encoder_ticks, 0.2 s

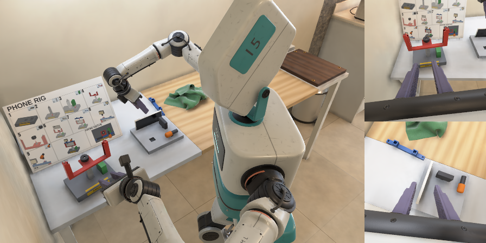R joints 121 47 -135 86 -76 100 163, 422 -436 141, -35 -34 -87, -70 72 0, 45. L joints 113 52 -114 126 -120 28 48, 499 38 216, 54 -64 -55, -76 -65 1, 33. Torso joints 343. Base. Camera 293 639 954, -4 -77 -64, -100 5 0
3428,2588,515,3022,1188,3189,3898,45,3335,2635,751,3481,677,2367,2592,33,343,0,0,2048

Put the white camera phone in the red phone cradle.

3394,2600,496,2986,1199,3191,3943,45,3335,2635,751,3481,677,2367,2591,33,343,0,0,2048
